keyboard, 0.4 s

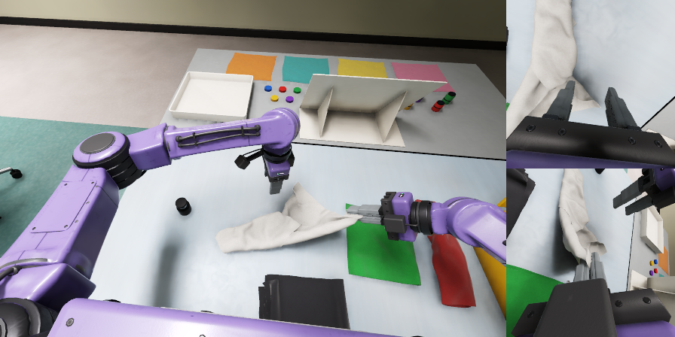R 251 517 234, -69 63 36, -28 -68 68, 6. L 54 542 343, 0 100 -1, -20 1 98, 51. Base. Head 6 54. Camera 684, 0 81 58, 100 0 0

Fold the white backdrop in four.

R> x6 L> d61 f29 w24 q3
